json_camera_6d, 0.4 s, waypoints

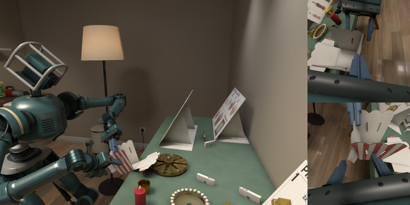R -182 283 858, 43 40 81, 79 -60 -12, 64. L -191 233 946, 25 73 -64, -77 55 33, 1. Base. Camera 1291, -1 -98 -22
{"right": {"position": [-0.182, 0.283, 0.858], "rotation": [-0.442, -0.694, 0.568, 0.790, -0.601, -0.121], "gripper": 0.064}, "left": {"position": [-0.191, 0.233, 0.946], "rotation": [-0.588, -0.410, -0.697, -0.770, 0.549, 0.326], "gripper": 0.001}, "base": [0.000, 0.000, 0.000]}

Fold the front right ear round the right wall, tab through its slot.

{"right": {"position": [-0.173, 0.280, 0.855], "rotation": [-0.461, -0.696, 0.550, 0.788, -0.606, -0.106], "gripper": 0.058}, "left": {"position": [-0.191, 0.233, 0.946], "rotation": [-0.587, -0.410, -0.698, -0.770, 0.547, 0.327], "gripper": 0.000}, "base": [0.000, 0.000, 0.000]}
